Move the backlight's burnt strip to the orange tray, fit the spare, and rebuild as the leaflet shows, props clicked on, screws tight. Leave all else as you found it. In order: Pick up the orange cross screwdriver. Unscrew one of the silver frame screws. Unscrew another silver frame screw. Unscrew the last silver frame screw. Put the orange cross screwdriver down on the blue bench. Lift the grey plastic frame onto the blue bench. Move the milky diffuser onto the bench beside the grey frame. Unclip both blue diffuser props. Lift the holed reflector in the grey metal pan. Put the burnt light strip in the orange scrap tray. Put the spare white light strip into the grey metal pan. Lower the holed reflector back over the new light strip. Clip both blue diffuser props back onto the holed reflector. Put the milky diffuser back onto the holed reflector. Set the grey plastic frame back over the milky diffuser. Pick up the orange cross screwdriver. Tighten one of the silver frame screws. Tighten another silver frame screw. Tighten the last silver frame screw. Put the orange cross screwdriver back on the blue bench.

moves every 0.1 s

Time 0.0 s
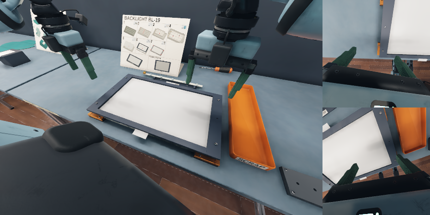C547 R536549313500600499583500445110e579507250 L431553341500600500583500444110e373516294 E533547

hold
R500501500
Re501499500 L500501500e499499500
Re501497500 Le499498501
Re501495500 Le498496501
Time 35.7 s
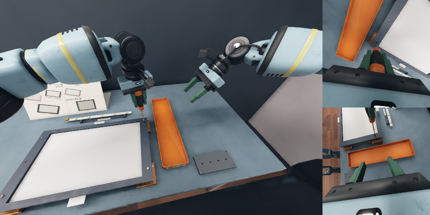C545 R530573340437576489483500599063e618523291 L479580334500600500416500445029e419529287 E490545

L499502499499442500500
L499502498500442500500
L499502498500443500500e498494498
L500502498499443500500
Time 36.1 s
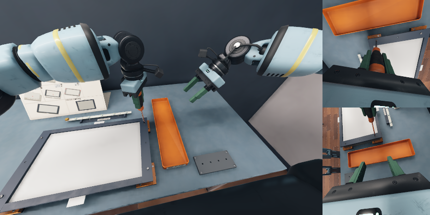C545 R530573340437577489483500599063e618523291 L479580333501600501486501401029e418526286 E490545

L500502499499442500500e502493499
L501502499499443500500
L501502499499442500500e501492498
L501502499500441500500
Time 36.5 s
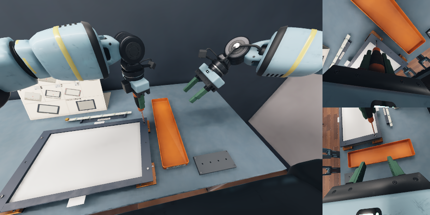C545 R530573340437577489483500599063e618523291 L479580333500600500567500425029e419523285 E490545

L502502499500440500500e503492498
L502502499499440500500
L502503500499440500500e503491497
L502503500499440500500
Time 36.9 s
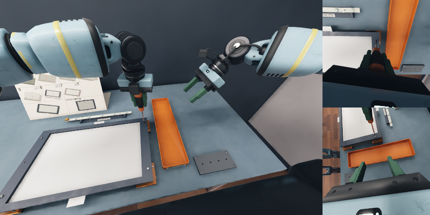C545 R530573340437577489483500599063e618523291 L480579333500600500600500506029e420519284 E490545

L502503500499440500500
L502503501500441500500e506490498
L501503501500440500500
L501503501500441500500e505490497
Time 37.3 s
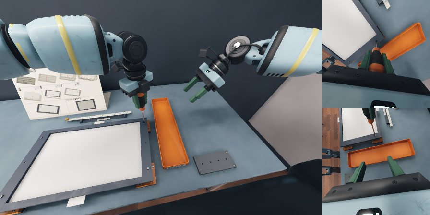C545 R530573340437577489483500599063e618523291 L481579333500600500558500582029e422515283 E490545

L501500501500456500500
L500495500500480500500
L500493500500510499500
L499494499500539499500e496504501
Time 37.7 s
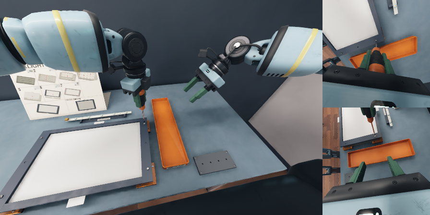C545 R530573340437576489483500599063e618523291 L481578333500600500548500588029e423513282 E490545

L499498498500555500500e496507502
L499499499500559500500
L499500499500559500500e497510504
L498501499500559500500
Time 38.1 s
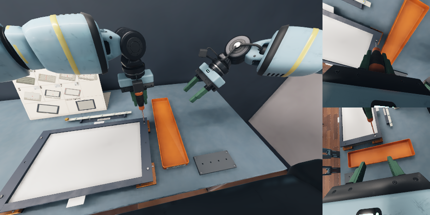C545 R530573340437576489483500599063e618523291 L480577332500600500598500518029e421517283 E490545

L498500499501559500500e495509502
L498501500500559500500
L498500501500559501500e499507502
L499500501500560500500
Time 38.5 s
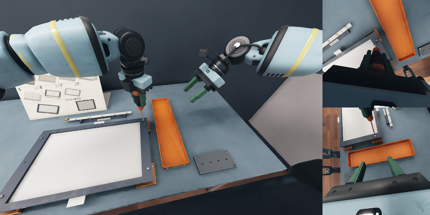C545 R530573340437577489483500599063e618523291 L480578332500600500583500444029e419521284 E490545

L499501501500559500500e498506501
L499501501501557500500
L499500502501556500500
L499500501500557500500e500506502
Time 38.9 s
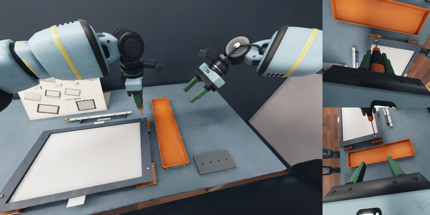C545 R530573340437577489483500599063e618523291 L479578333500600500510500401029e418524285 E490545

L500500502500557500500
L501500502501557500500
L501500501501556500500e500505501
L500501501500556500500
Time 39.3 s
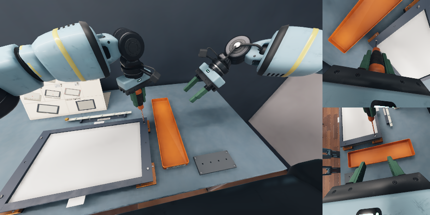C545 R530573340437576489483500599063e618523291 L479578334500600500424500435029e418527286 E490545

L501500501500557500500e501504501
L501502501500558500500
L502499501501559500500e501504501
L502500500501560500500
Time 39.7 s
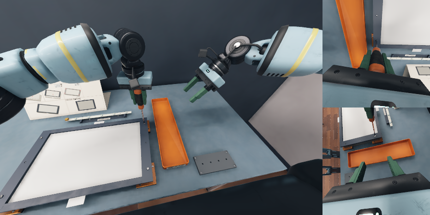C545 R530573340437576489483500599063e618523291 L480578334500600500401500516029e419530287 E490545

L502501500500553500500e502503501
L501505500500530500500
L500505500
L500504499500501500500
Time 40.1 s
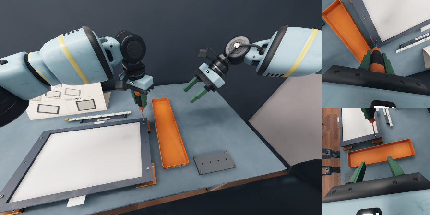C545 R530573340437577489483500599063e618523291 L480580334500600500414500552029e419531287 E490545

hold
hold
L499503501499475500500
L498503501499450500500e499497499
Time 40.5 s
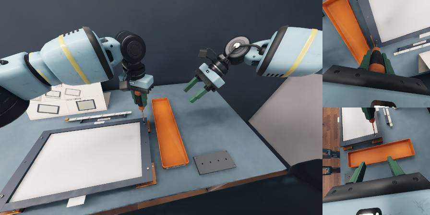C545 R530573340437577489483500599063e618523291 L480580334500600500404500529029e419531287 E490545

L498503500500442500500
L498503499500442500500
L498503499500442500500e498497499
L498503499499442500500
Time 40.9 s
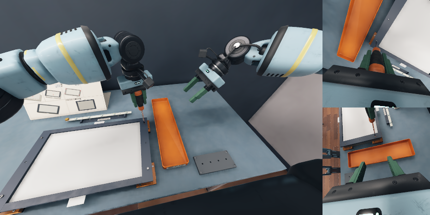C545 R530573340437577489483500599063e618523291 L479580334501600500415501447029e418529287 E490545

L499503499499442500500e500494499
L499503499499443500500
L500503499499443500500
L500503498499442500500e499494498
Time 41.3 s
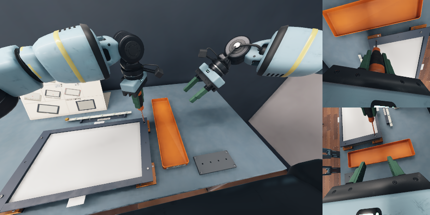C545 R530573340437577489483500599063e618523291 L479579333501600500484500401029e418527286 E490545

L500503498499442500500
L500503498499443500500
L501503499499442500500e502493499
L501503499499440500500
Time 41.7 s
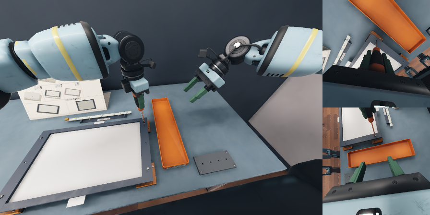C545 R530573340437577489483500599063e618523291 L479579333500600500565500424029e418524285 E490545

L502503499499439500500
L502503499499440500500e503492499
L502503500499440500500
L502503500499440500500e505491498
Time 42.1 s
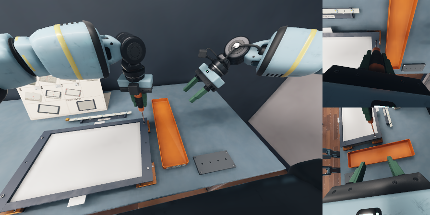C545 R530573340437576489483500599063e618523291 L480580333500600500600500503029e420521285 E490545

L502503500500440500500
L502503501500440500500
L501503501499440500500e505491498
L501503502499440499500
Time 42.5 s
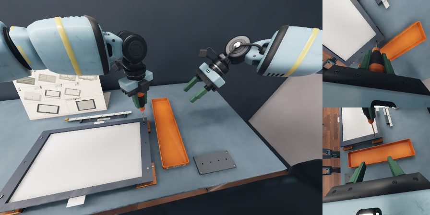C545 R530573340437577489483500599063e618523291 L481579333500600500560500580029e422516284 E490545

L501500501500453500500
L501496500500477500500
L500493500500507500500e500496498
L499494499500537500500e498501500
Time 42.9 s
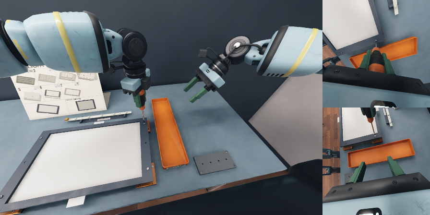C545 R530573340437577489483500599063e618523291 L481577333500600500547500588029e423514283 E490545

L499497498500554500500e496507502
L499499499500558500500
L498501499500559500500e495509502
L498501499500559500500
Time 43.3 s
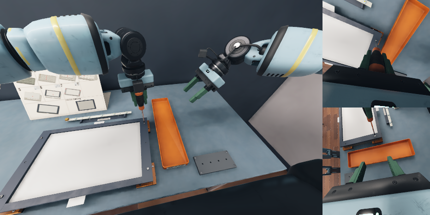C545 R530573340437577489483500599063e618523291 L480577332500600500598500521029e421518284 E490545

L498500499500559500500
L498501500500560500500e496510502
L498500501500560500500
L499500501500559500500e498506501
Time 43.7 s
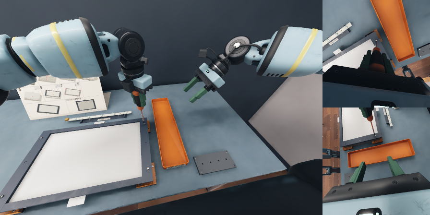C545 R530573340437577489483500599063e618523291 L479578332500600500577500436029e419522285 E490545

L499501501501558500500
L499500501501558500500
L499500501500558500500e500507502
L499500502500556500500
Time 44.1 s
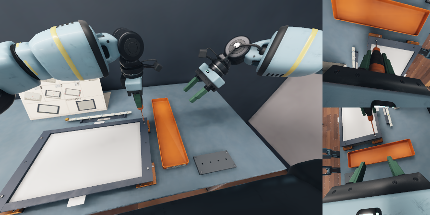C545 R530573340437576489483500599063e618523291 L479578333500600500501500400029e418526286 E490545

L500501502500556500500e501503501
L500502502500557500500
L501499502501557500500
L501499501501556500500e500505501
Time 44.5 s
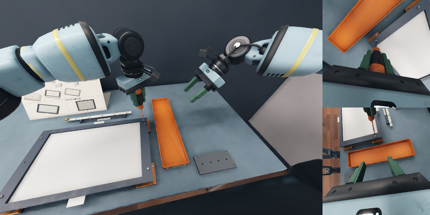C545 R530573340437577489483500599063e618523291 L479578334500600500426500433029e419528286 E490545

L501501501501556500500
L502501501500558500500e502503501
L502500501500559500500
L502500500500560500500
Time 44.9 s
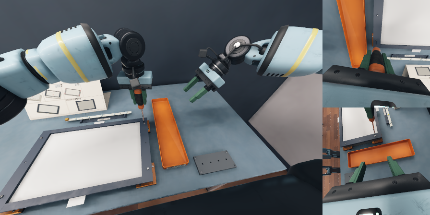C545 R530573340437576489483500599063e618523291 L480578334500600500401500514029e419530287 E490545

L501502499500554500500e500505501
L501504500501532500500
L500505500501511500500
L500504500500502500500
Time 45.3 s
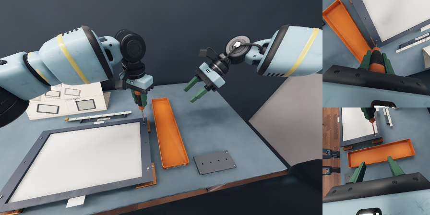C545 R530573340437577489483500599063e618523291 L480579334501600500415500552029e419531287 E490545

hold
hold
L499504501500475500500
L498504500500450500500e498498499
L498503500499440500500e499496499
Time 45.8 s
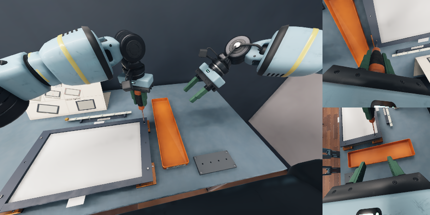C545 R530573340437577489483500599063e618523291 L480579334501600500402501519029e419531287 E490545

L498503500499440500500
L498503499499441501500e498496498
L499503499499441501500
L499503499499442500500
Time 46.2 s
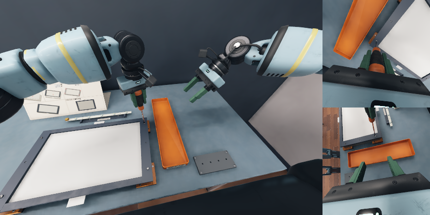C545 R530573340437576489483500599063e618523291 L479579334500600500423500437029e418529287 E490545

L499503498500442500500e499495499
L499503498500443500500
L500503498499443500500e500495499
L500503499499442500500
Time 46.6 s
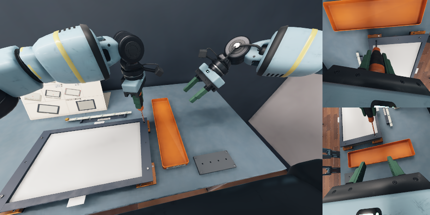C545 R530573340437577489483500599063e618523291 L479579333500600500497500400029e418527286 E490545

L501503499499442500500e502493499
L501503499499442500500
L501503499500440500500
L501503499500439500500e502492499
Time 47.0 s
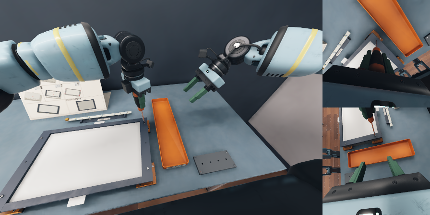C545 R530573340437577489483500599063e618523291 L480580333500600500574500433029e419524286 E490545

L501503500500439500500
L502503500500440500500
L502503500500439500500e504493499
L501503501500439500500
